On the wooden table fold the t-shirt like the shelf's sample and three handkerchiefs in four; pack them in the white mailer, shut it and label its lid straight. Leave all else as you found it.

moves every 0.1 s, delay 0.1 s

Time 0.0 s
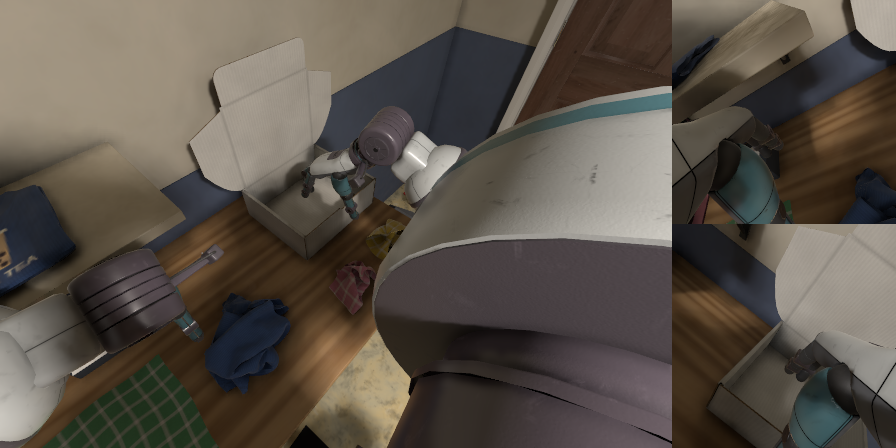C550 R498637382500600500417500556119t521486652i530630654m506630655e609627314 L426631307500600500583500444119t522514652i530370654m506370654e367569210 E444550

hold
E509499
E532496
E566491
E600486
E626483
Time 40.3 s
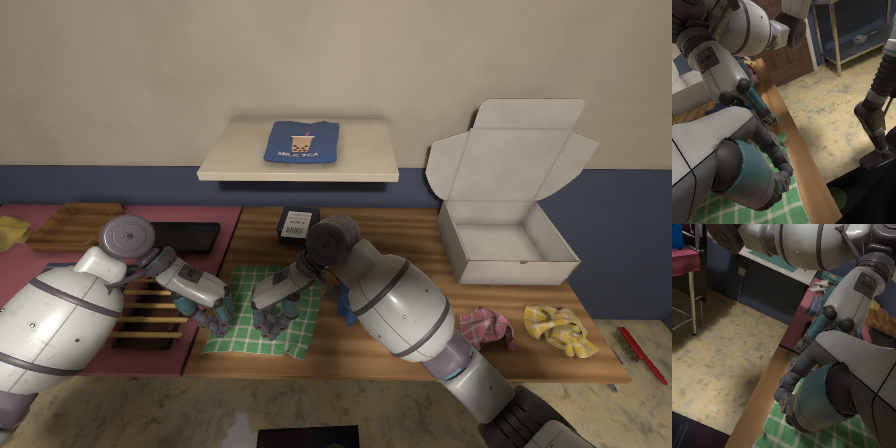C543 R472654331500598481400500500000t523570645i531577655m507555650e577644280 L435654332500598481400500500000t523435647i531422654m506445650e370629247 E500543

R501501507503500500500t499490502i499493498m499511503 L500501506503500500500t497519505i500494502m499487504
R503502515507500500500t497469506i500508501m499526505 L500502514507500500500t497531504i500488501m498479503
R505505523511500500500t497456507i501519502m499531506 L499504523511500500500t499530502i500486500m499476501
R506506530514500500500t497462505i501520501m499530503 L499505529514500500500t500526500i500489499m500476500
R507507533515500500500t499476501i499513500m500517500 L499506532515500500500t500515500m501484500
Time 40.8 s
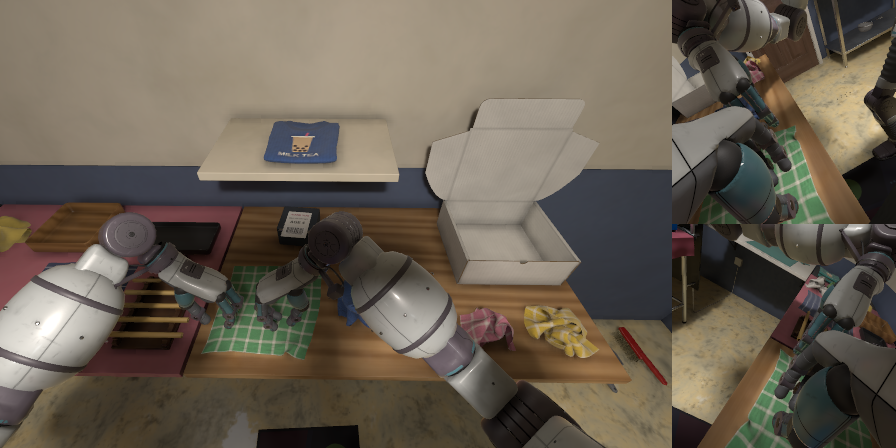C543 R474655341500600495400500500037t521531652i532591657m505585655e580642282 L435656341500600494400500500040t521472652i530408655m504415654e371630248 E500543

R508507534515500500500t500490500 L500506532516500500500t500507500i500498500
R507507533516500500500t500496501i499500500 L500506532516500500500
R507507533516500501500i499499499 L499506533516500500500
R507509534515500501500t501500501 L499508534516500500500t500499501i499501500
R507511535514500500500 L499510535514500500500e513509505
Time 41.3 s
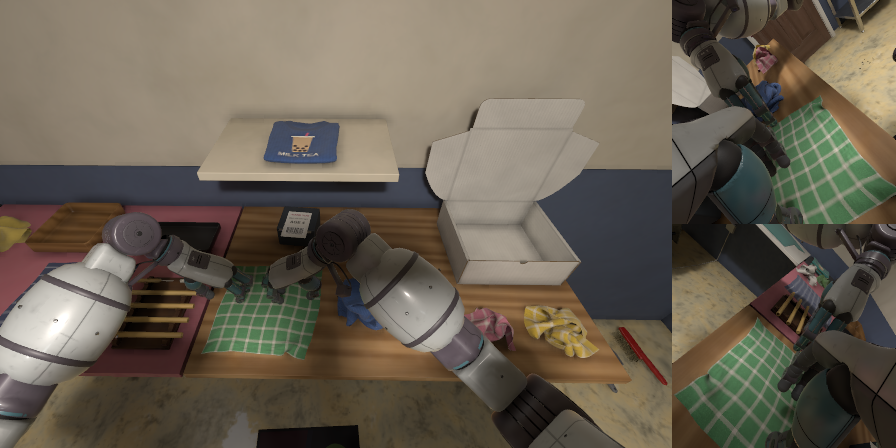C543 R477659360500598521400500500052t520521652i530594655m506594654e584640283 L435659360500598521400500500052t521479652i530406655m505406654e374632250 E500543

R505514536t501501500 L500513537t501499501m501500500
R505517538502500500500t500501500 L500515540i500501499
R505518540498500500500t500501501i500499500 L500518542499500501500
R505519539498500500500t500501501 L500520541498500501500
R503516531498500500500 L500516534498500500500
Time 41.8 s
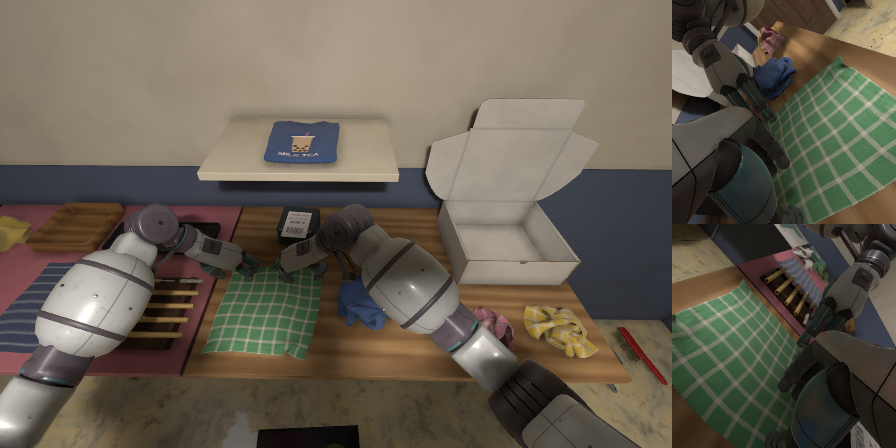C543 R480668380500597526400501500051t521522653i530594655m506594654e581636290 L435668380500597526400500500051t522478653i530407654m506406654e383633264 E500543

R502511522 L500511523
R502504511 L500504511
R501501503 L500501503
hold
hold
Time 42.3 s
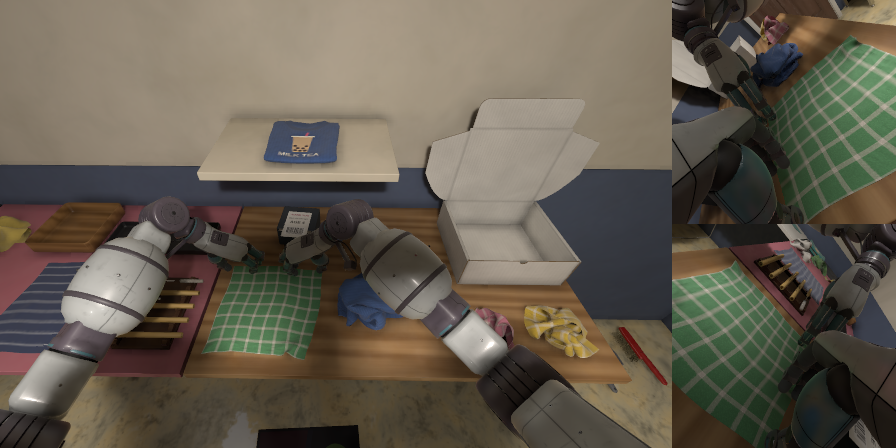C543 R481670386500597525400501500050t521523653i530593655m506594654e578635293 L434670387500597525400500500051t522478653i530407654m506406654e386632270 E500543

hold
hold
R500501500498500501500 L501501501498500500500
R500502501496500501500 L501503501496500500500
R500504503494500500500 L502505503493499500500
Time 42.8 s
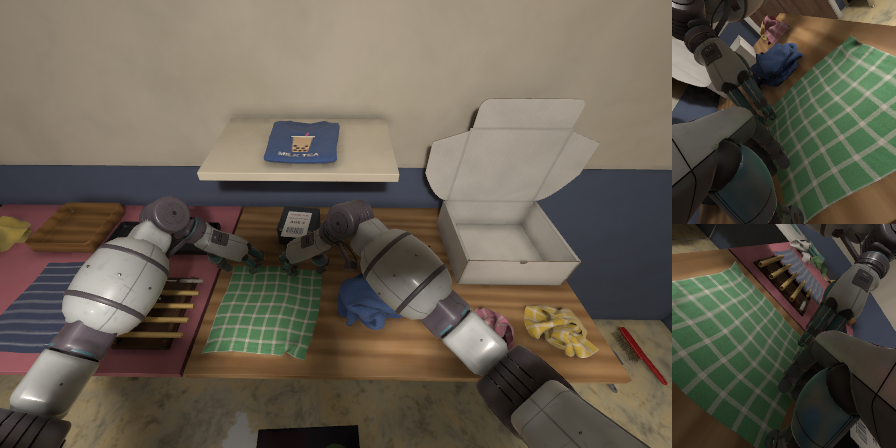C543 R481671386500597522400500500050t521523653i530593655m506594654e578634293 L435671387500597523400500500051t522478653i530407654m506406654e387632272 E500543

R500506503492500500500 L503507504492499500500
R500506503491500500500 L503507505492500500500
R501506503491500500500 L502508504491500500500
R501505504491501500500 L502506505491500500500
R501506503492501500500 L502506504491500500500
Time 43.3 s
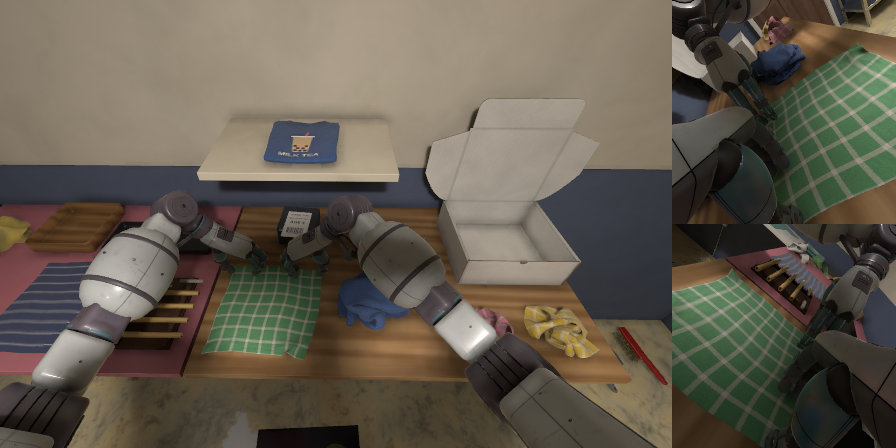C543 R481674387500600507400500500050t521523653i530593655m506594654e573632298 L436675389500600507400500499051t522478653i530407654m506406654e391629280 E500543

R500505503493500500500 L501505503493500500500
R500503502495500500500 L500503502495500500500
R500501501
L501500500
hold
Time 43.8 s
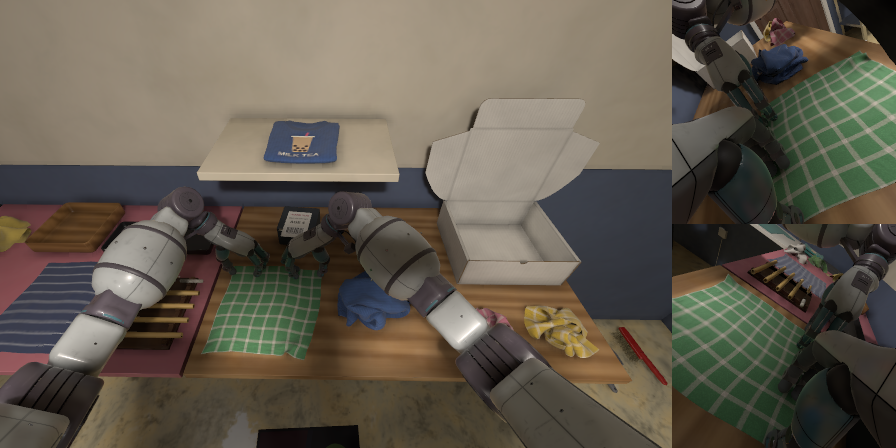C543 R481676387499600500400499500050t521523653i530593655m506594654e571630300 L436676389500600499400500500051t522478653i530407654m506406654e394627284 E500543

hold
hold
R500502500 L500502501
R500503500 L500503500
R500504500 L500504500
R500505500 L500504500
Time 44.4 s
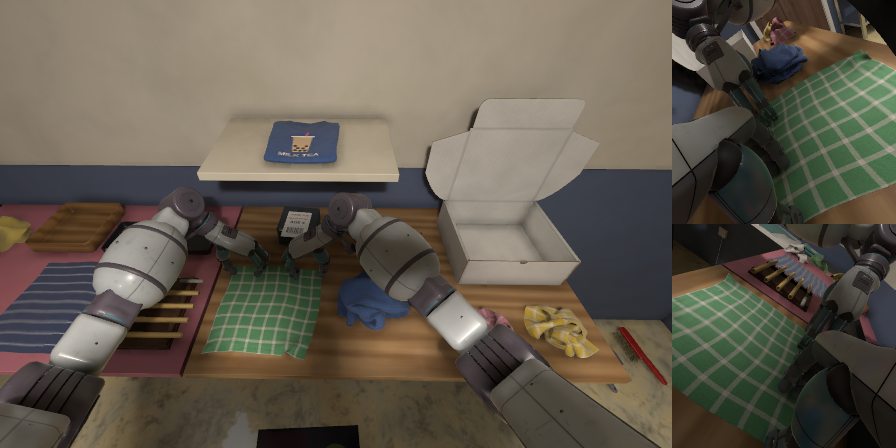C543 R481676388500600500400500500050t521523653i530593655m506594654e570630300 L436677389500600500400500500051t521478653i530407654m506406654e394627285 E500543

L500505500
hold
Lt500499500
Lm499500501
Rt501501499
Li500499501
hold
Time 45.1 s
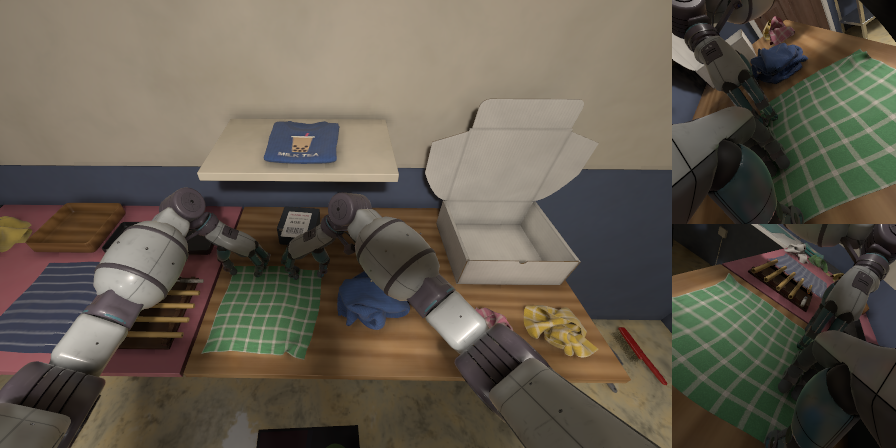C543 R481676388499600500400499500050t521523653i530593655m506594654e570630301 L436677390500600500400500500051t521478653i530407654m506407654e394628285 E500543

Rt501500500
R500504500t500501501i500498500m500499501 Lt500497500i500502500m500502500
R498504500t500504501i500495500m500496501 L501505501t500494500i500505500m500505500
R496504501m500495500 L503504501i500506500
R495504501t500505500i500495500m500495500 L505504501i500506500m500505500
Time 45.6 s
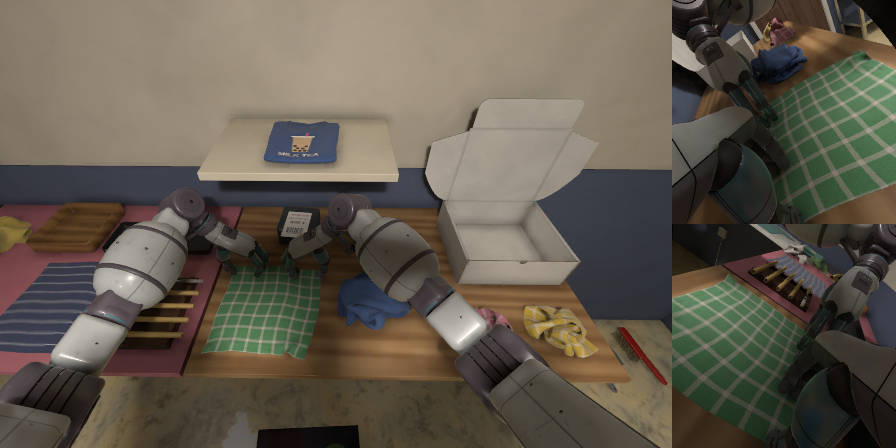C543 R480676388499600500400499500047t521523653i530590655m505591655e570630301 L437677390500600500400500500047t521476654i530409655m505409655e394628285 E500543

R494505501t500506500i500495500m500494500 L505504501t500495500i500506500m500505500
R493504500i500495500m500495500 L506504500t500495500i500506500m500505500
R493504500t500506500i500495500m500495500 L506504500t500494500i500506500m500505500
R494504501t501507499i500495500m500495500 L506504501t501494500i500506500m500505500
R495504501t501508499i500495500m500495500 L505504501t501493499i500506500m500505500
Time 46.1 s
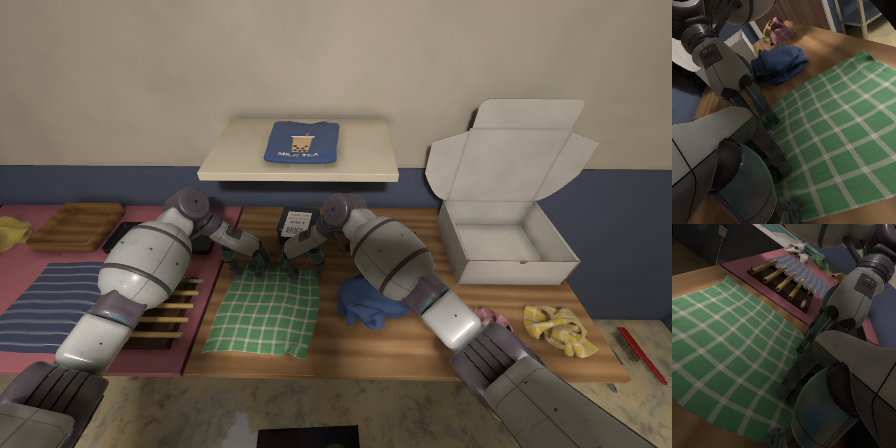C543 R478676388500600500400500500037t521525654i530582654m506583654e568630301 L440677390500600500400500500034t521472654i530419655m506417654e395628285 E500543

R495503501i500495500m500495500 L505504501t501492499i500505500m500505500
R495503501t500506500i500496500m500495500 L504504500t500492499i500506500m500505500
R496503501t500505500i500496500m500495500 L503504500i500505500m500505500
R496504501t500505500i500496500m500495500 L503504500t500495500i500505500m500505500
R497504501t500507500i500496500m500495500 L503504500t500496500i500505500m500505500
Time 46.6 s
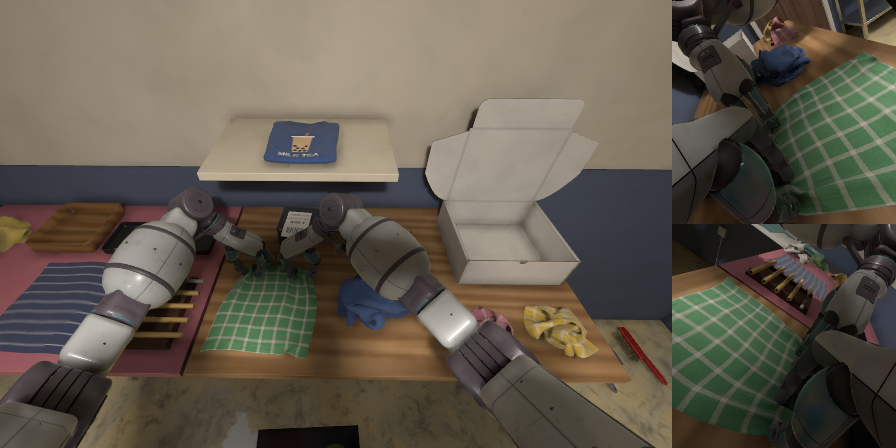C543 R476676388500600500400500500023t521532654i530574654m506575654e566630302 L442677390500600500400500500018t521465653i530428655m506425654e396628286 E500543

R497504500i500496500m500495500 L503504500t500495500i500505500m500505500
Rt500508499i500496500m500495500 Lt500493500i500505500m500505500
R498504501t500508499i500496500m500495500 Lt500493500i500506500m500505500
Rt501508499i500495500m500495500 L500505500t500492500i500506500m500505500
R499504501t501507500i500495500m500495500 Lt500491499i500505499m500505500
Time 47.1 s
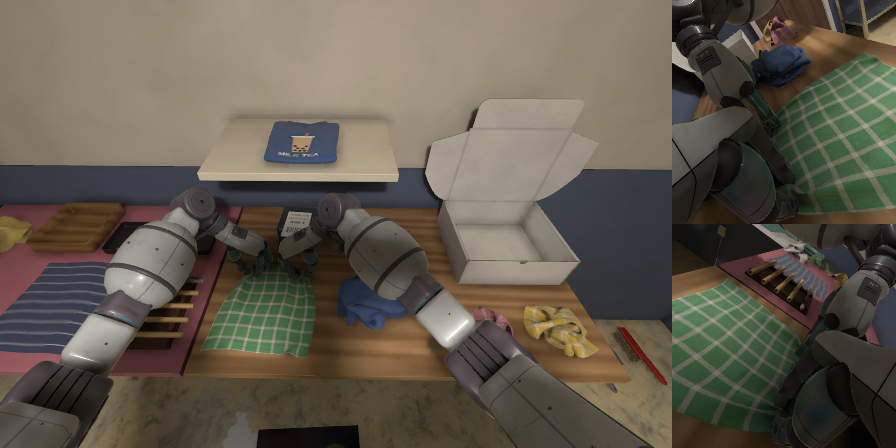C543 R475676388500600500400500500010t521538653i530568655m506568654e566630302 L443677390500600500400500499007t521462654i530435655m506433655e396629286 E500543

Rt500506500i500495500m500495500 Lt500490499i500504499m500505500
Rt500507500i500495500m500495500 L501504501t500490499m500505500
Rt500508499i500495499 Lt501493498i500501499m500501499
Rt501509499 Lt501487496i500506498m501504498
R500505501t501509499 Lt502481494i499510496m501506497
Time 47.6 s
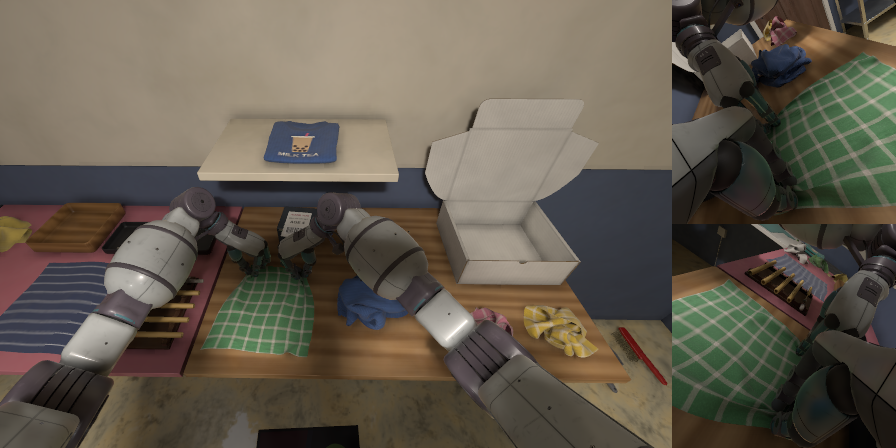C543 R474676388500600500400500500000t521543654i530562655m505562655e566630302 L443677390500600500400500500000t521457655i530438655m505436655e396628286 E500543

Rt501509499 L500504500t502480494i499511496
Rt501509498i500496499m500497499 Li499511496
Rt502515495i500491497m501495497
Rt502519493i499488495m501493496
Rm501494497
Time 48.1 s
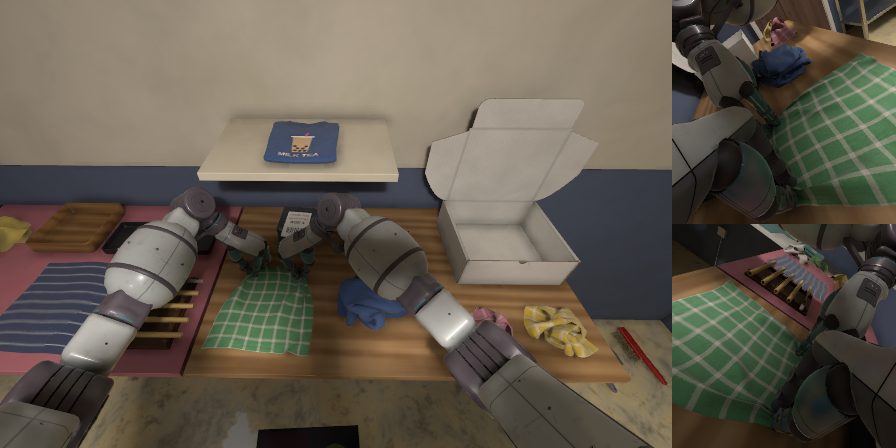C543 R474676388500600500400500500000t521544655i530561655m506562655e566630302 L443677390500600500400500500000t521457654i530439654m506437655e396629286 E500543

hold
hold
Ri500489496
R501504500500500500500 L499504500501500500500
R501503499503500500500 L499502498503500500500
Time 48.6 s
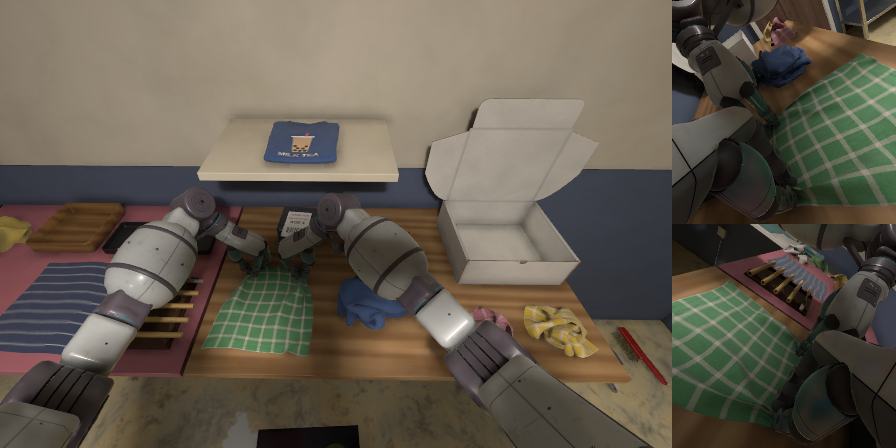C543 R474676388500600500400500500000t521544654i530562655m506562655e566630302 L443677390500600500400500500000t521457654i530439654m506437655e396629285 E500543

R501501498506500500500 L499500496506500500500
R501498495510500500500 L498496494510500499500
R501494492512500500500 L498492492512500499500
R502490489512500500500 L498489489513499500500
R501488488512500501500 L499487487513499500500
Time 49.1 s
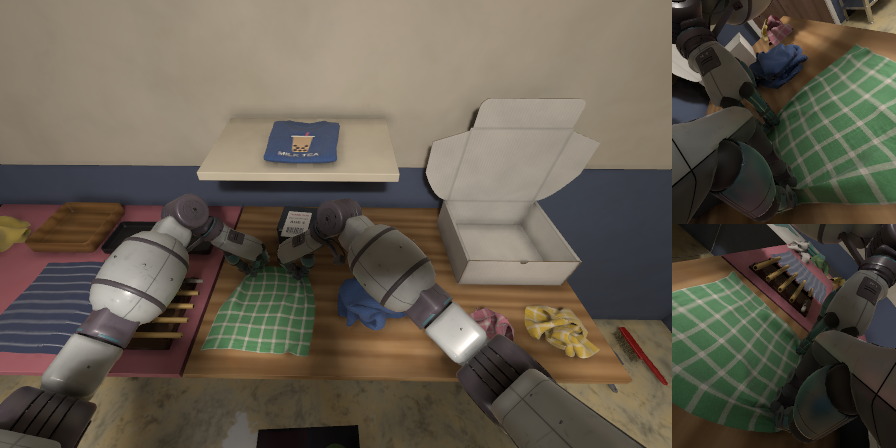C543 R475674385500599515400500500000t520550653i530560654m506559654e571633297 L443674387500599515400500500000t521457654i530439654m506438655e392632277 E500543

R502488487512500501500t503514496 L498488486512500500500
R501487486512500500500 L499488487512501500500
R501486487512500500500 L498488487512500500500
R501488487511500500500t502502499i499500499m500504500 L499488488511500500500
R501492490509500500500t502501500i499502500m500505500 L499491490508500500500
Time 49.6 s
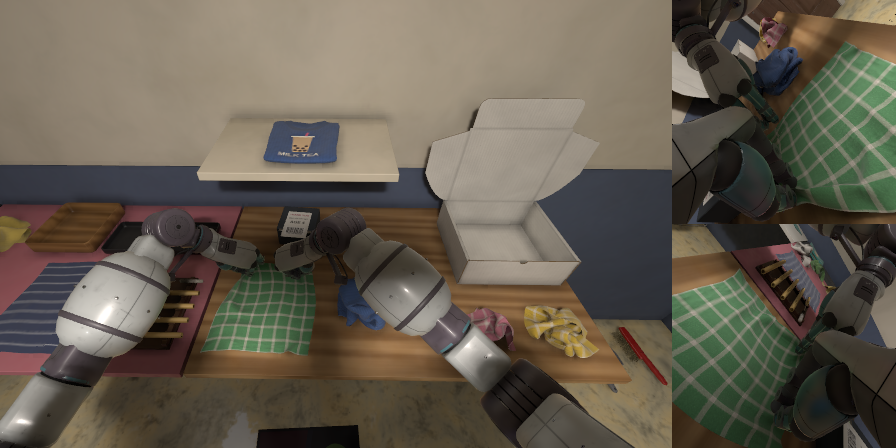C543 R476666379500592538400499500000t520550653i530561655m506560654e581638287 L442666381500592539400500499000t521456654i530439654m506440654e384636259 E500543

R501495493506500500500t502502499m500504500 L499494494506500500500
Rt502503499i500499499m500501500 L500499497
hold
L500501500
Rt501502500
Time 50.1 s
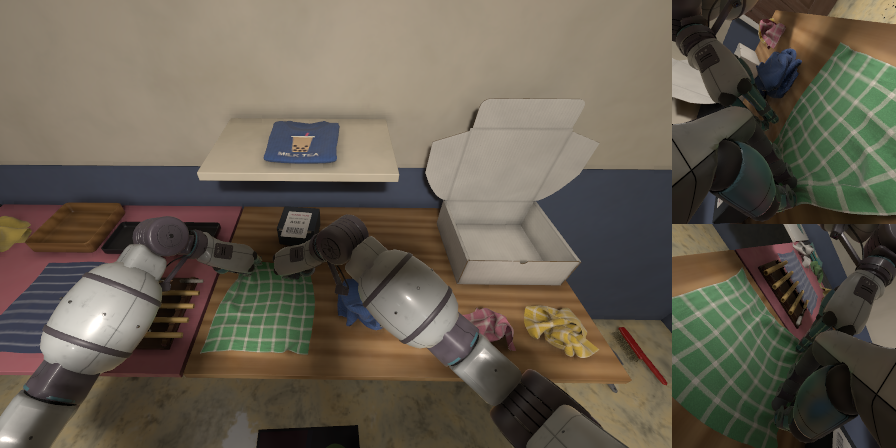C543 R476664378500590543400499500000t520550652i530564654m506563654e583640284 L442664379500590543400500499000t521456654i530439654m506440654e383636255 E500543

hold
hold
R500501499 L500502500
Ri500499500 L500503500
hold
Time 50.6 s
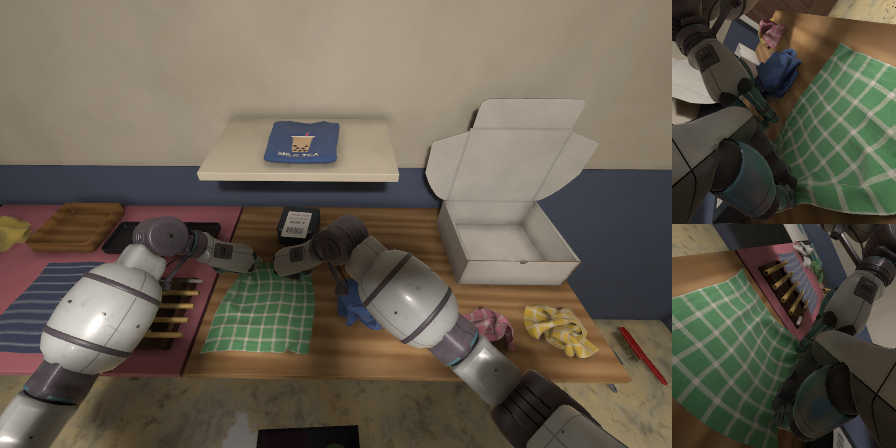C543 R476664378500590543400499500000t520550653i530564655m506563654e583640284 L441665379500590543400500499000t521456654i530439654m506440654e383636256 E500543

R500501500
Ri500498499
hold
R500501501499500500500t501495500i500505500m500506501 L500502501498500500500
R501502503497500500500t501480501i500514501m499522503 L499504504497500500500
R503504506495500500500t501472501i501532501m500533501 L499507507495500500500
R504506508494499500500t500470500i500525500m500525499 L498509509493500500500
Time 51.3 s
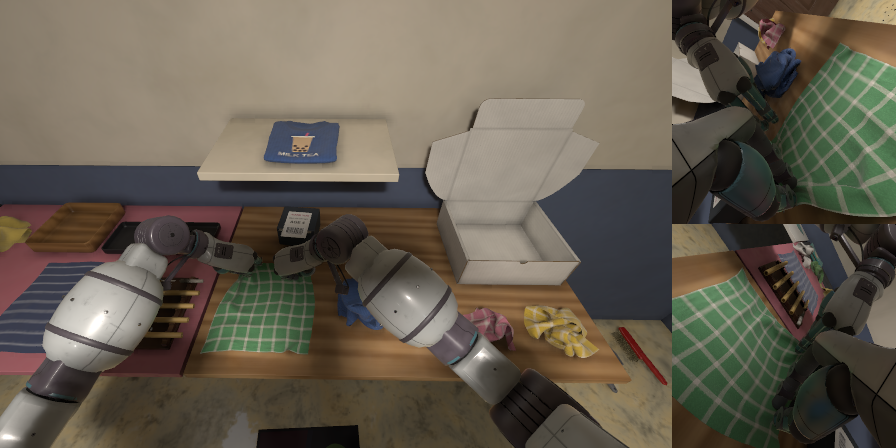C543 R476665378500591541400500500013t521540653i530573655m506576656e582639286 L441666380500591541400500499000t521456654i530439654m506440654e383636259 E500543

R504506508494499500500t500482499i499521499m500516498 L497511511491500500500
R504506508493500500500i499509499m500507499 L497511511491500500500
R504506508493500500500 L498511510491500500500
R504505508493500499500 L498510510492500500500
R504505506494500499500 L498508509493501500500
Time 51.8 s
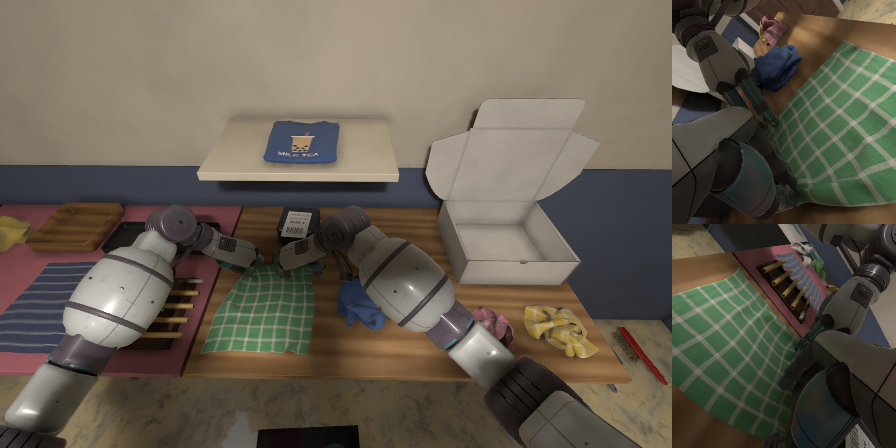C543 R478668382499595530400500499061t521517653i530599655m506599654e580636291 L440672385500596526400500500000t521456654i530439654m506440654e387633269 E500543

R503504505496500500500 L499507506495500500500
L499503503497500500500
hold
R500500499
hold
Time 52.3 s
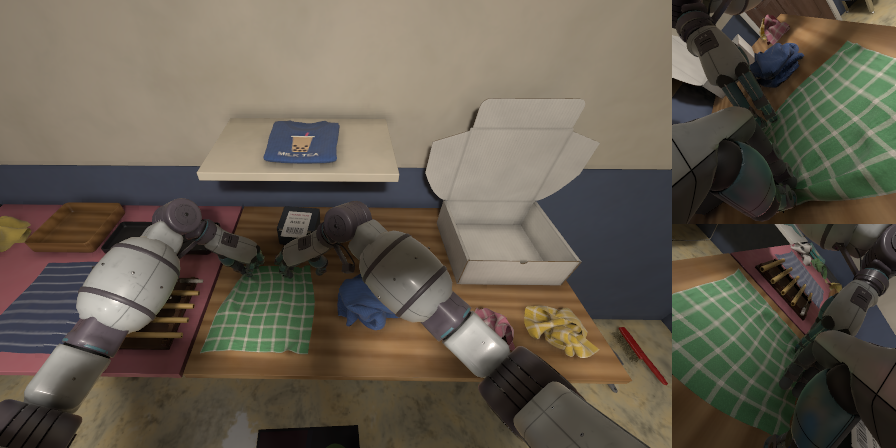C543 R479669383500597525400500499062t521517653i530599655m506599654e579635292 L440674387500598520400500500000t521456654i530439654m506440654e389632273 E500543

L500501500
hold
hold
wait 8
L500500501
hold
